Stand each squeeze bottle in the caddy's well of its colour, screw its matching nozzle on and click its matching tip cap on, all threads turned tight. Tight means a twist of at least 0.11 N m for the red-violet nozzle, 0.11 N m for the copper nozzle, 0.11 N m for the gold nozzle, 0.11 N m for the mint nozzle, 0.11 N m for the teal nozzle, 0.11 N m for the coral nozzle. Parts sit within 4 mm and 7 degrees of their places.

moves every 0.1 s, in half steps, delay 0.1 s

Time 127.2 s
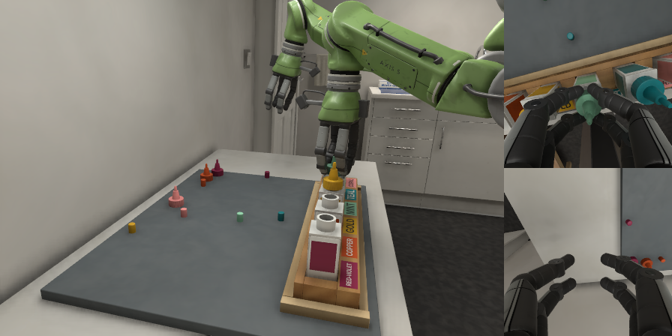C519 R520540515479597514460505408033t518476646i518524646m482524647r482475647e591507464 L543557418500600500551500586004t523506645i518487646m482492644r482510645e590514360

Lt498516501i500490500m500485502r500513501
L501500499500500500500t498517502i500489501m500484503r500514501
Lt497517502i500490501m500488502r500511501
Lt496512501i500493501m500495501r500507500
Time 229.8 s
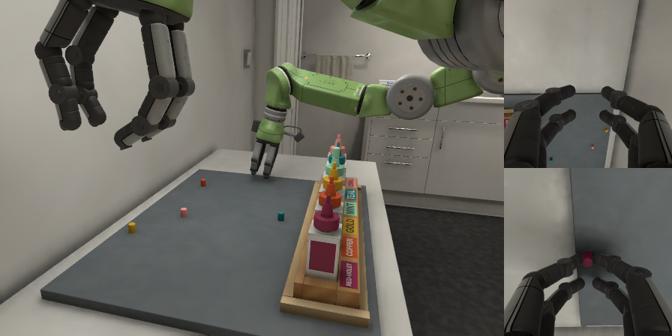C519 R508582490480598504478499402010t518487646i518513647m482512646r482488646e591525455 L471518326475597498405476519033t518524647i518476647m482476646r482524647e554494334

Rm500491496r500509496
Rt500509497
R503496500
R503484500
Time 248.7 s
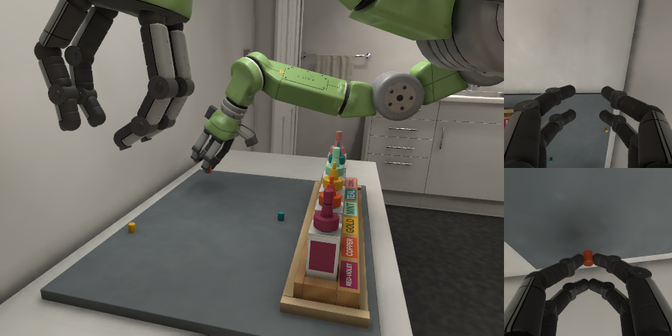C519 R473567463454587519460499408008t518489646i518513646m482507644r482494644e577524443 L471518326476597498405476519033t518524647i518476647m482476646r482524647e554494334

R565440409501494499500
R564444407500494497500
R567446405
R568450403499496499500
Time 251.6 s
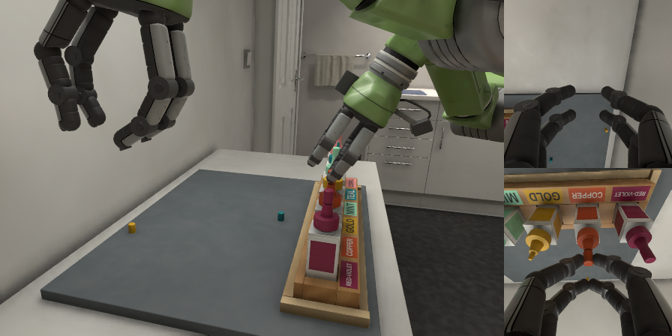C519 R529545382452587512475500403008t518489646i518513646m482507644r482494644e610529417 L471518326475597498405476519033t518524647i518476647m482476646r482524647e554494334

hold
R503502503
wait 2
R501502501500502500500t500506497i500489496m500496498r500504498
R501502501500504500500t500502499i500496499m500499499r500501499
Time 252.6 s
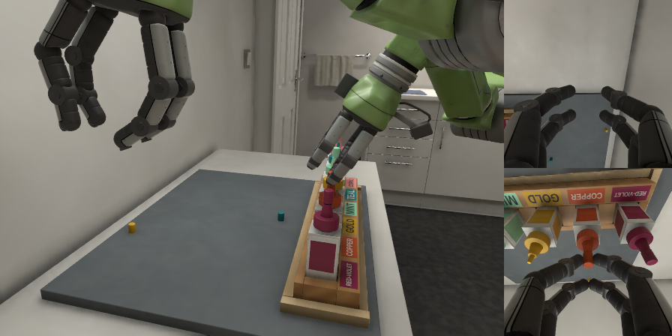C519 R529545382453587513472500404011t518487646i518514647m482508644r482493644e610529417 L471518326475597498405476519033t518524647i518476647m482476646r482524647e554494334

Rt500494500i500506500m500507501r500493501
R504496502500504500500t500489500i500511500m500514502r500486502
R504488502t500489500i500510500m500514502r500484502
R503476503m500511502
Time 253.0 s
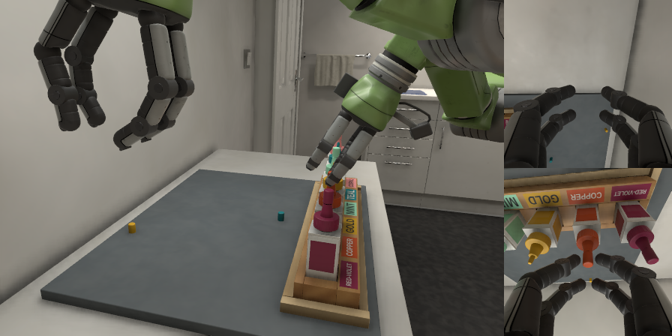C519 R529545382453587515470500405022t518481646i518519647m482514645r482487645e609528417 L471518326475597498405476519033t518524647i518476647m482476646r482524647e554494334

R488466511497506500500m500507501r500493501
R472468523494516497500
R459484547493532493500
R457504568490544490500r500499500
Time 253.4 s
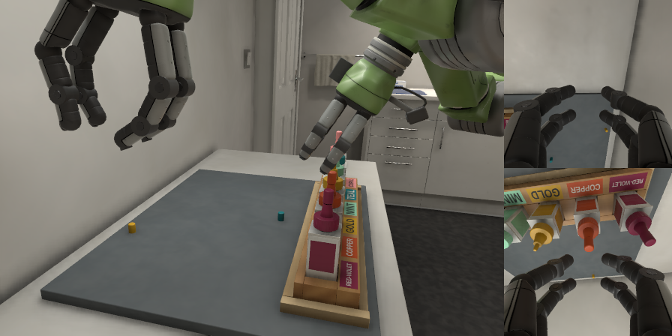C519 R527540384455588516465498406036t518474646i518526647m482525646r482475646e606525415 L471518326475597498405476519033t518524647i518476647m482476646r482524647e554494334

R466532587489550491500r500499500
R477554595492554491500
R485572596493554493500
R490580589495556494500
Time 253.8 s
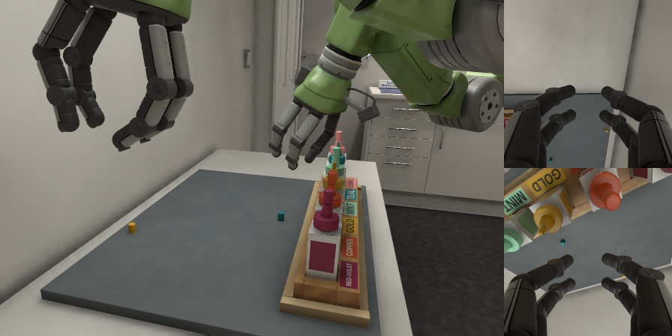C519 R519546401468592523435496424036t518474646i518526647m482526646r482474646e599524418 L471518326475597498405476519033t518524647i518476647m482476646r482524647e554494334

R494588582497556494500
R495588573500554494500
R495580559502544496500
R496568545501534499500
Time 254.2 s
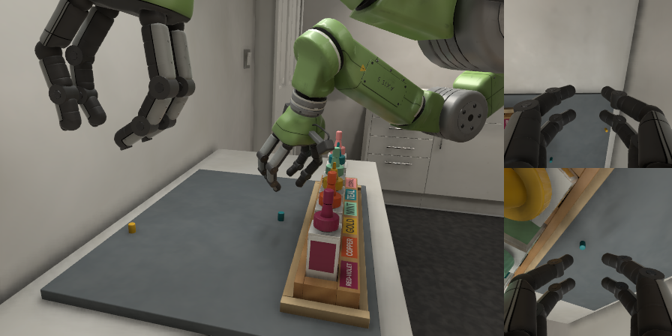C519 R517566420486594531408499460036t518474646i518526647m482526646r482474646e595532424 L471518326475597498405476519033t518524647i518476647m482476646r482524647e554494334

R498548527501520501500
R501530516501508501500
R503512506
hold
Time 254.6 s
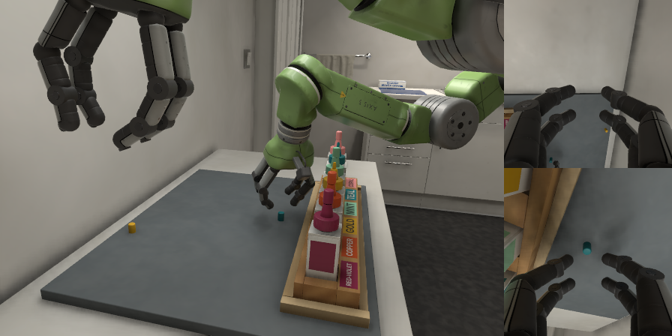C519 R516575425490594534404500472036t518474646i518526647m482526646r482474646e595534425 L471518326475597498405476519033t518524647i518476647m482476646r482524647e554494334

hold
hold
R501510501t500502500i500497500m500498500r500502500
R501522504t500508500i500492500m500492500r500508500
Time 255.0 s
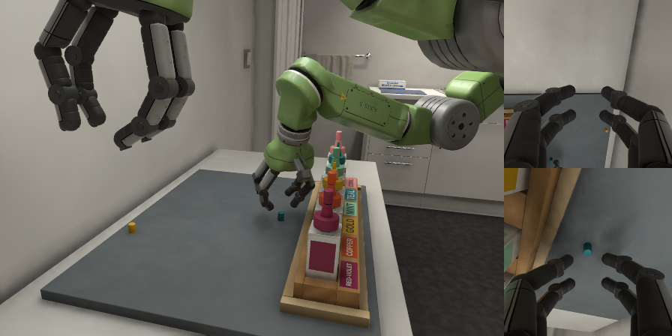C519 R516576425490594534404500472036t518474646i518526647m482526646r482474646e595535425 L471518326475597498405476519033t518524647i518476647m482476646r482524647e554494334

R503526506t500511500i500488500m500488500r500512500
R501522504t500511500i500488500m500488500r500512500
R500514503t500501499i500497499m500498499r500502499
R501506501t500505498i500492497m500493497r500507497
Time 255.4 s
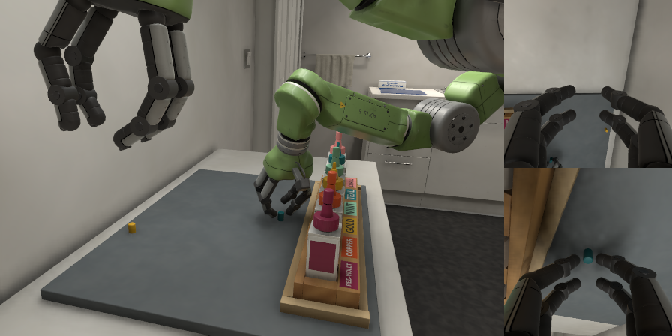C519 R516581425490594534404500472016t518484646i518516647m482517647r482484647e596536425 L471518326475597498405476519033t518524647i518476647m482476646r482524647e554494334

Rt500504500i500496500m500496500r500504500
Rt500503501i500497501m500497501r500503501
Rt500496501i500503501m500499502r500501502
Rt500501499i500496498m500499499r500501499
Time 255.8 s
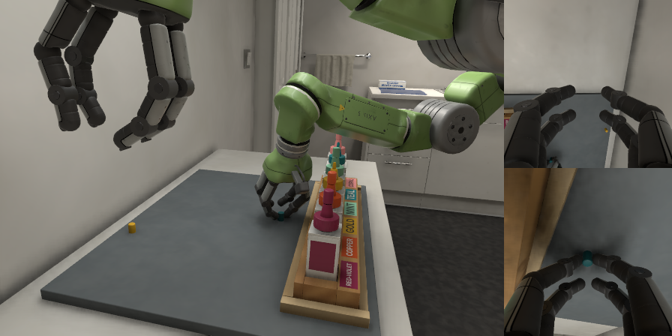C519 R516581425490594534404500472010t518487647i518513647m482512646r482488646e596536425 L471518326475597498405476519033t518524647i518476647m482476646r482524647e554494334

Rt500505498i500491496m500494497r500506497
Rt500511497i500485495m500488495r500512495
Rt500510497i500487495
R503484503
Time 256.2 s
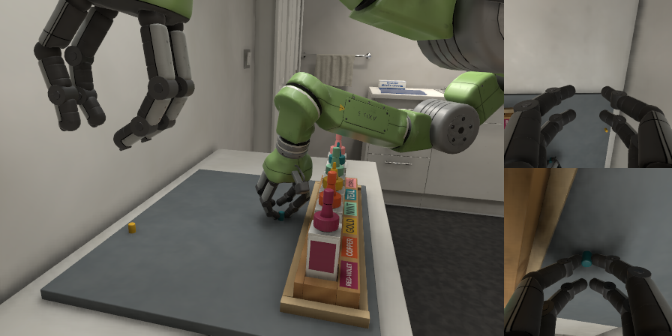C519 R516582425490594534404500472008t518487646i518511646m482507644r482493644e596536425 L471518326475597498405476519033t518524647i518476647m482476646r482524647e554494334

R504466502500498500500
R510436505499488499500
R519410509497476497500
R538392517494458497500
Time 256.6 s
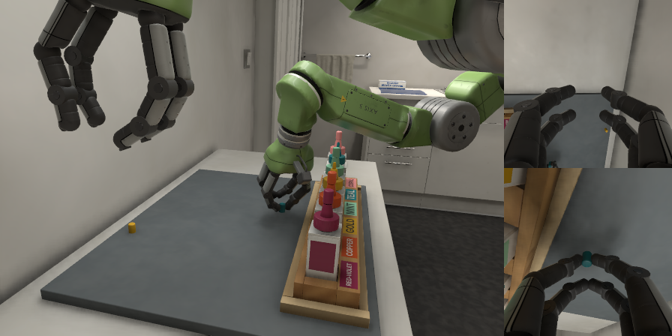C519 R516575426489594533405500469008t518487646i518511646m482506644r482494644e596535426 L471518326475597498405476519033t518524647i518476647m482476646r482524647e554494334

R553386524494442497500
R567386533496434498500
R575392537497432500500
R578408537499430501500
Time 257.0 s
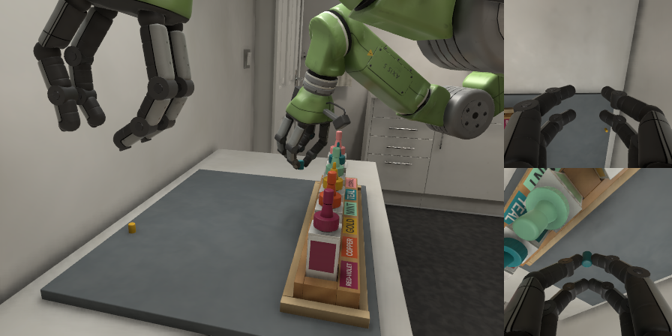C519 R526552430479595523423499436008t518487646i518511646m482506644r482494644e606529430 L471518326476597498405476519033t518524647i518476647m482476646r482524647e554494334

R577428535503432503500
R565462529504440504500
R550494522504450504500
R529518514503470503500
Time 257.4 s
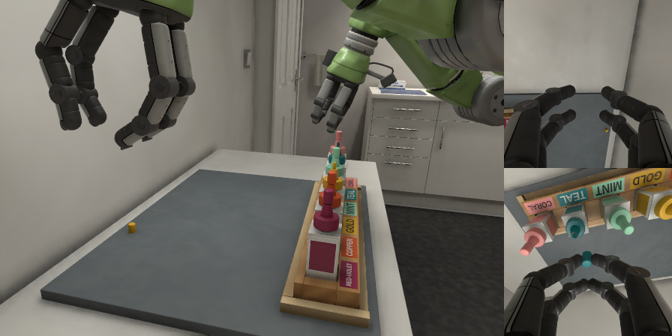C519 R540537436467594511461497408008t518487646i518511646m482506644r482494644e622525435 L471518326475597498405476519033t518524647i518476647m482476646r482524647e554494334

R512524508501486501500
R503518503
hold
hold
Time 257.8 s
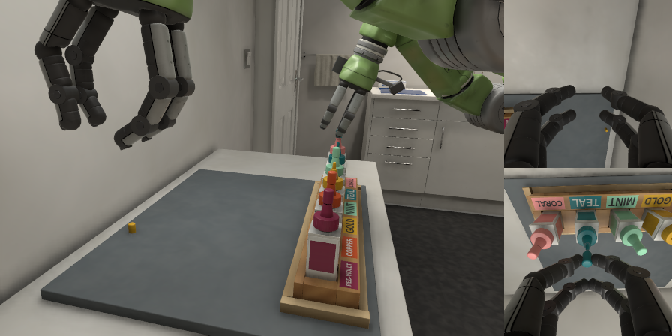C519 R544541438465593507475498403008t518487646i518511646m482506644r482494644e628529436 L471518326475597498405476519033t518524647i518476647m482476646r482524647e553494334

hold
hold
Re511474500
Re511474500
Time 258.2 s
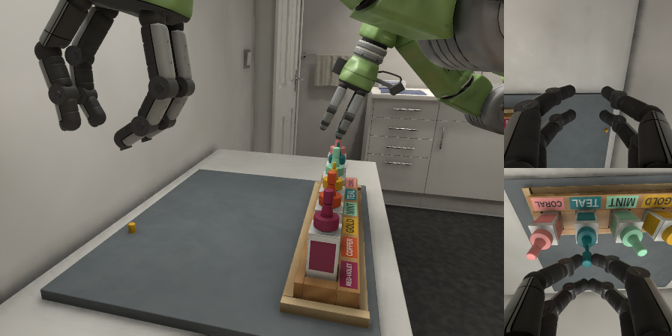C519 R544541438465593507475498403008t518487646i518511646m482506644r482494644e628529436 L471518326475597498405476519033t518524647i518476647m482476646r482524647e554494334

Re511474500
R503500500
R503504500503500500500
R504508499
R503512500
R503514500500502500500
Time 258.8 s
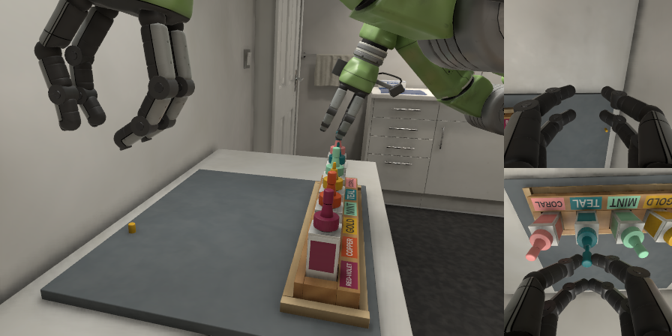C519 R544542438465593508475499403008t518487646i518511646m482506644r482494644e628530436 L471518326475597498405476519033t518524647i518476647m482476646r482524647e554494334

R501514501
R501512501
R501508501
R503506500
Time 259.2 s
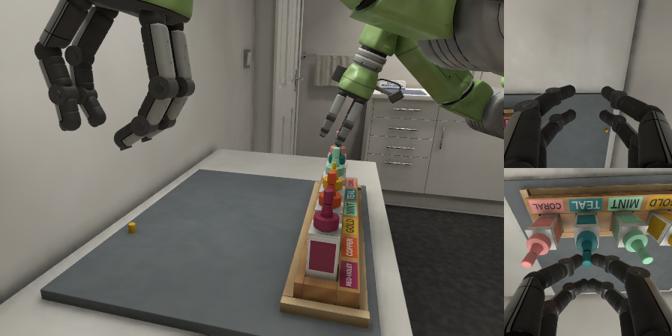C519 R544545438465593509474499403008t518487646i518511646m482506644r482494644e629531436 L471518326475597498405476519033t518524647i518476647m482476646r482524647e554494334

hold
hold
hold
hold
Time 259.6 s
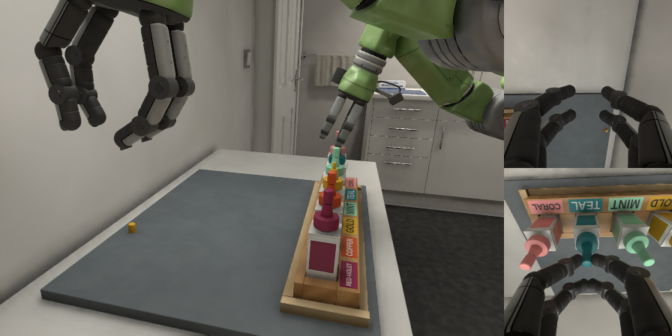C519 R544545438465593509474499403008t518487646i518511646m482506644r482494644e629532436 L471518326475597498405476519033t518524647i518476647m482476646r482524647e554494334

hold
R503502500
hold
hold
Rt500507497i500491497m500495498r500505498 L501490510501494501500t500502500i500498500m500498500r500502500
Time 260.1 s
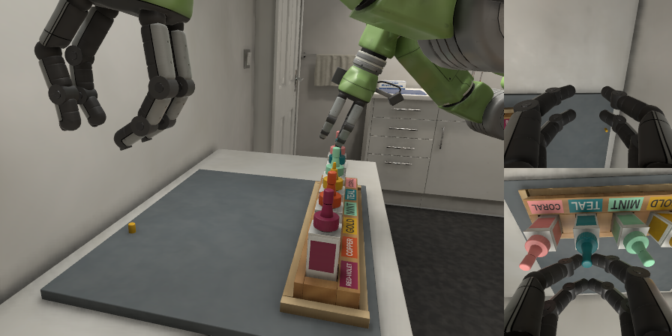C519 R544546438465593509474500403008t518487646i518511646m482506644r482494644e629532436 L471518326475597498405476519033t518524647i518476647m482476646r482524647e554494334

R501500501500502500500t500502499i500497499m500498499r500502499 L496484523504488504500
R501500501500504500500t500499500i500501500m500501500r500499500 L488494552510476507500m500498500
R501502501500504500500t500499500i500501500 L482512580515464510500
R501502501500504500500t500498500i500502500m500502500r500498500 L477532601521454513500
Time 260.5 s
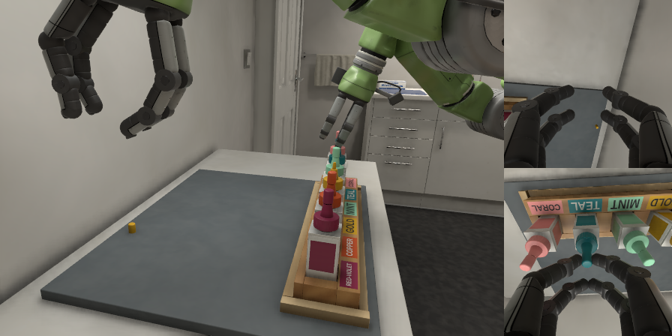C519 R544546438465593510472500404011t518486647i518512646m482507644r482493644e629532436 L468517336471596499404471501036t518526647i518474647m482474646r482526647e552497338

Rt500498500i500502500m500503500r500497500 L475546611522448515500
R503498500499502501500t500494500i500506500m500508501r500492501 L473558612525446515500
R503496500499504501500t500493500i500508500m500511501r500489501 L472562611528446515500
R504486502m500510502r500489502 L474568607532446514500
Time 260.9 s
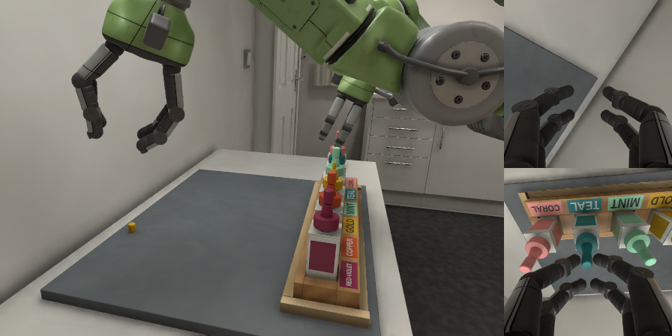C519 R544546438465593510471499404018t518482647i518516646m482512645r482488645e629532436 L462527356462593502413465466037t518526647i518474647m482474646r482526647e551507346

R504472502t501498500m500507501 L475570602533446515500
R501456504i500502500m500504501e489462500 L474574598533448515500
R492446512501500499500r500498500 L473578597535450514500
R473446539502498496500m500502500 L471582595538450514500
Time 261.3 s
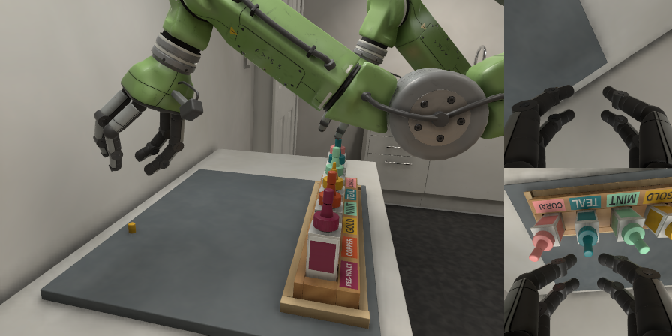C519 R544539439466593510470499405027t519478647i518521646m482520646r482479646e628528436 L456542378452588506436470429037t518526647i518474647m482474646r482526647e553519354

R452454566502498496500r500499500 L471588592539450513500
R439464590502500496500m500501500 L469588589538454511500
R440474603503500494500 L469588584536458510500
R444482610503498494500 L471580568529468508500
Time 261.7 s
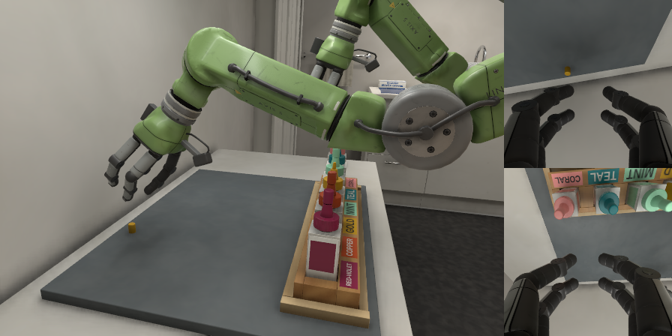C519 R534531453469595511470501405027t519478647i518522646m482522646r482479646e616518437 L449560397443582510467488406037t518526647i518474647m482474646r482526647e555524361

R451486614504498496500 L473570550521478508500
R461492616504498496500 L476548527513488505500
R466496619504498496500 L483530511
R472502619504500496500
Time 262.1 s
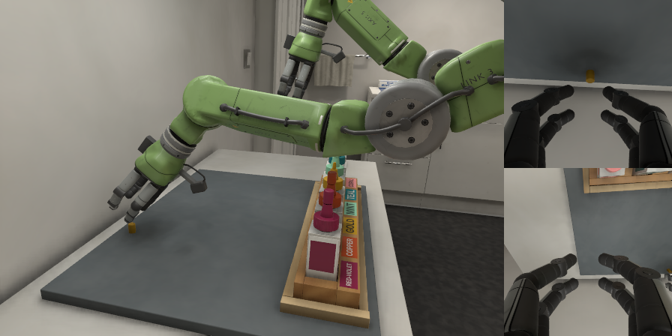C519 R523529481475596512472504404027t519478647i518522646m482522646r482479646e599511449 L443574407438578512481500402037t518526647i518474647m482474646r482526647e552522366

R479506621504500496500e456478558 L499502496e494498500
R487514621504500496500 Le497504500
R495522614504498496500
R501534592503498497500
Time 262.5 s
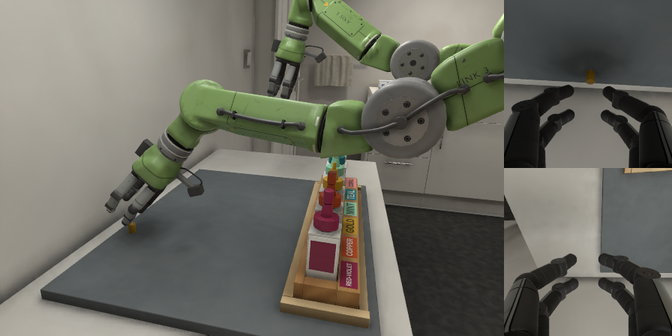C519 R519532506479597513473507404027t519478647i518522646m482522646r482479646e591507461 L443575407438578512481500402037t518526647i518474647m482474646r482526647e552522366

R503540565503500497500
R504538534
R504528510
R503516497
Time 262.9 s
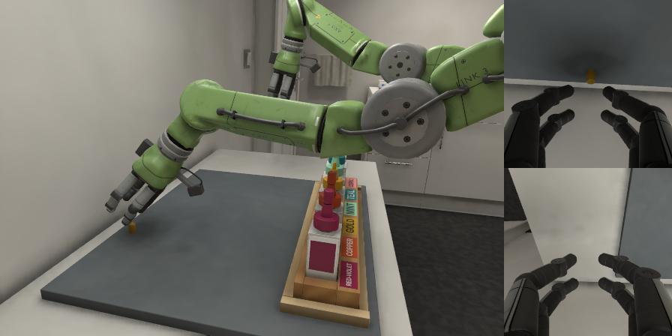C519 R520539515480597514474508404027t519478647i518522646m482522646r482478646e590508465 L443575407438578512481500402037t518526647i518474647m482474646r482526647e552522366

hold
hold
hold
hold
hold
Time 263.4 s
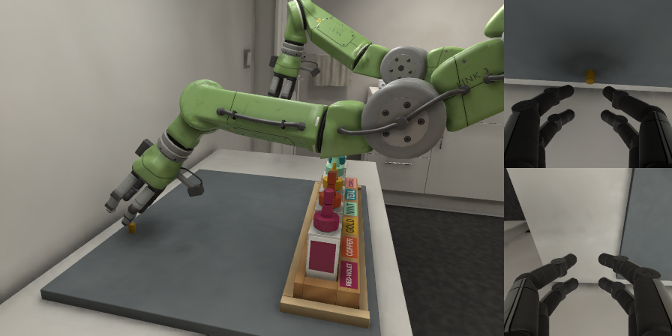C519 R520541515480597514473509404027t519478647i518522646m482522646r482479646e590510465 L443575407438578512481500402037t518526647i518474647m482474646r482526647e552522366

R502496496 L502498496
R502494496
hold
hold
hold
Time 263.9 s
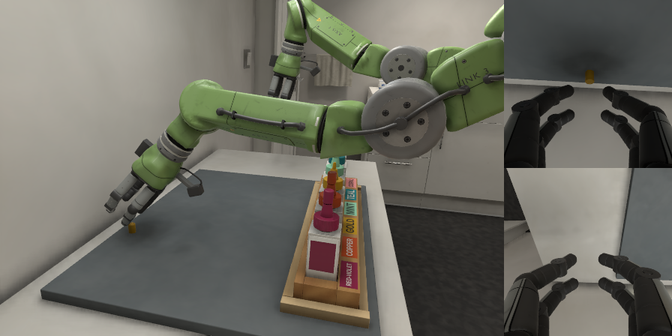C519 R520540515480597514473509404027t519478647i518522646m482522646r482479646e590510465 L443575407438578512481500402037t518526647i518474647m482474646r482526647e551522366

L500510497500498500500t500494500i500506500m500505500r500494500
L497520497t500488500i500512500m500511500r500488500
L497524497t500487500i500513500m500512500r500488500
L496520498t500492500i500511500m500512500r500489500
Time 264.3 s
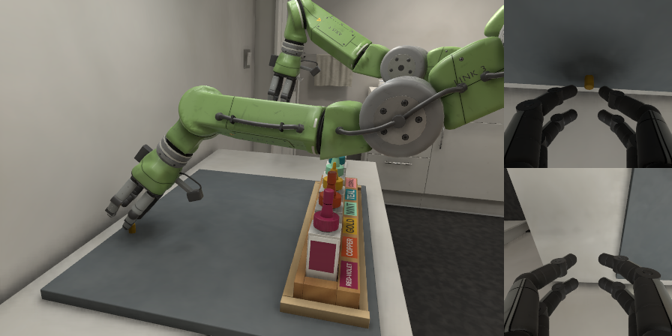C519 R520540515480597514473509404027t519478647i518522646m482522646r482479646e590510465 L442578407438578512482500402018t518516647i518483647m482482647r482518647e550521367

L500514497t500494500m500505500r500494500
L500504497t500499499i500502499r500498499
Lt500495498i500506497m500504498r500496498
Lt500492497i500511495m500508496r500491496
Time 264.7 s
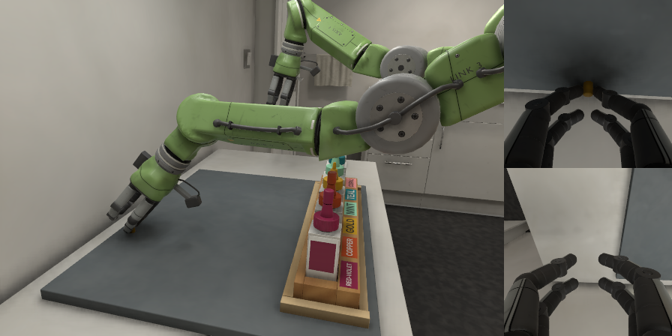C519 R520540515480597514473509404027t519478647i518522646m482522646r482479646e590510465 L441580407438578512482500402010t518513647i518487647m482488646r482512646e550521367

Lt500490496i500514494m500511495r500489495
hold
L501498499t501490496i500515494m500507497r500493497
L503486497
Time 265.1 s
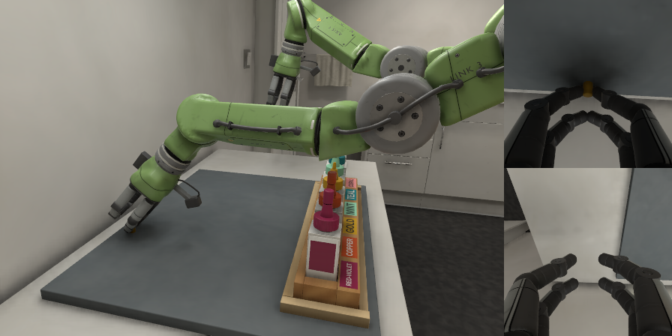C519 R520540515480597514473509404027t519478647i518522646m482522646r482479646e590510465 L441580407438578512482500402008t518512646i518487646m482493644r482506644e550521367

L506472497
L521452497
L543438496
L571430491500502500500
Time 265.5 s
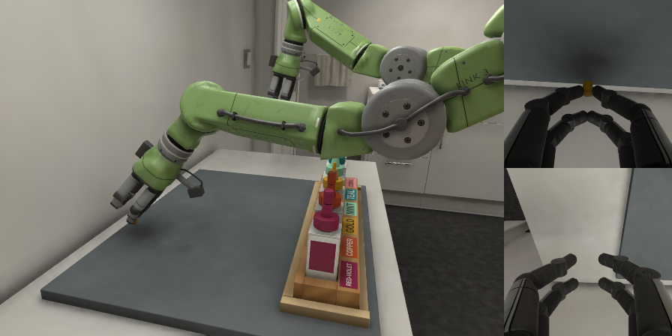C519 R519540515480597514473509404027t519478647i518522646m482522646r482479646e590510465 L444574407438578512482500402008t519512646i518487646m482494644r482506644e552523366

L592426490
L604428491500502500500
L608432490500502500500
L611438490
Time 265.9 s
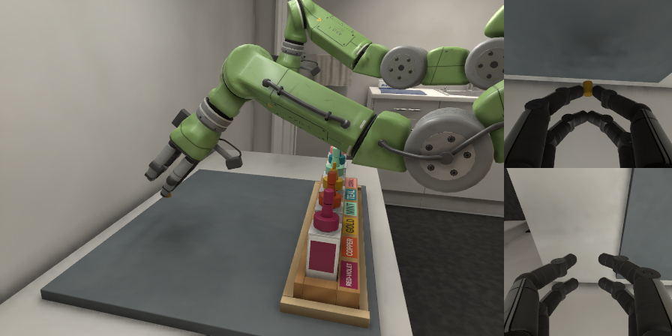C519 R520540515480597514473509404027t519478647i518522646m482522646r482479646e590510465 L463559405438577513480500402008t519512647i518487646m482494644r482506644e565532362

R500498497 L612442491500502500500
L615446491500504497500
L616450490
L616452490499502499500
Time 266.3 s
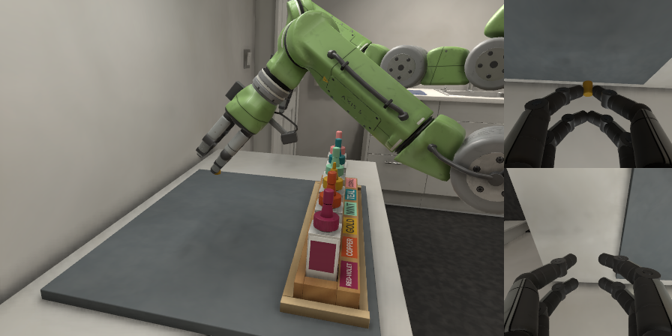C519 R520540515480597514473509404027t519478647i518522646m482522646r482479646e590510465 L489546403439578514478500403008t519512647i518488646m482494644r482506644e582537357

L616456490500502500500
L619462490t499490496i501514495
L621466489499502499500i501514495
L619474490499504499500i501514495
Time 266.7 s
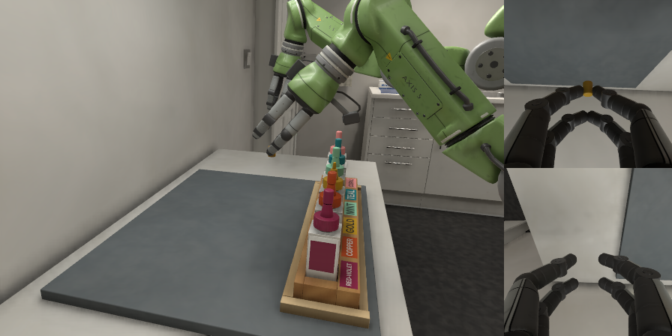C519 R520540515480597514473509404027t519478647i518522646m482522646r482479646e590510465 L514537401438577515476500403008t518511646i518487647m482494644r482506644e596539351

L611484490i501515494
Re499502501 L592498490t500491496i501515494e547494456
L567512492i501515494
L537522496i501515494
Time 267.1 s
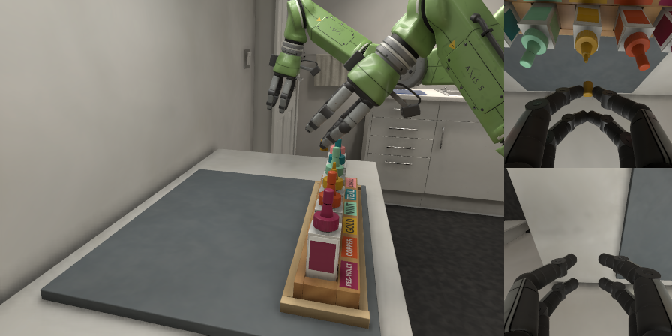C519 R520540515480597514473509404027t519478647i518522646m482522646r482479646e590510465 L532536400439577516475500403008t518512646i518487647m482494644r482506644e604538344

L514524498i501515494
L504516499i501515494
Li501515494
Li501515494
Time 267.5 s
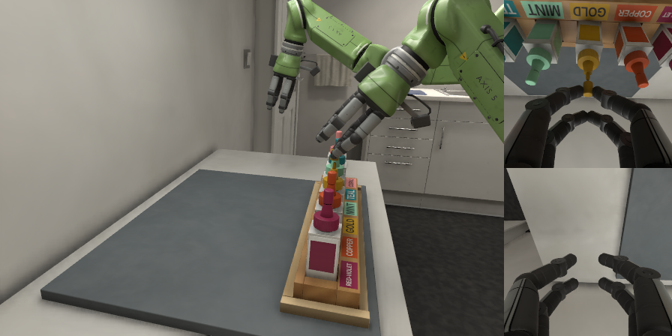C519 R519540515480597514473509404027t519478647i518522646m482522646r482479646e590510465 L535540400439578516475500403008t518512646i518487647m482494644r482506644e607539340

Li501514494
Li501514494
L501500499500502500500i501515494
L499504499i501515494
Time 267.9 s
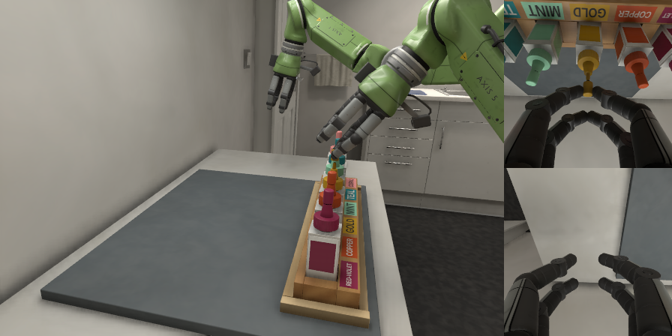C519 R520540515480597514473509404027t519478647i518522646m482522646r482479646e590510465 L535540400439578516475500403008t518512646i518487647m482494644r482506644e607539340

L499508499i501515494
L501512499i501514494
L503512497i501514494
L503514497i501514494
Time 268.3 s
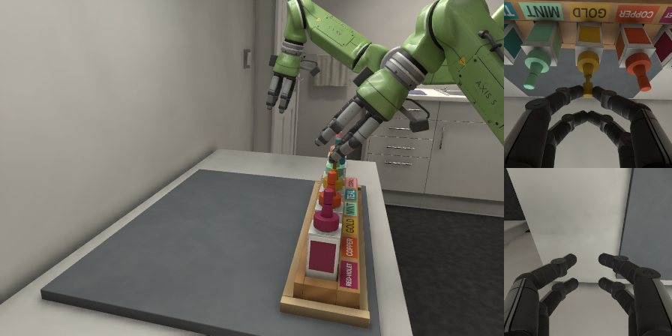C519 R520540515480597514473509404027t519478647i518522646m482522646r482479646e590510465 L535542400439578516474500403008t518512646i518488647m482494644r482506644e608540339

L501514499
L501510499t501493497i501511496m500504498r500496498
L501508499499500499500i501509497m500503499r500497499
Lt500494498i501507498m500502500r500498500
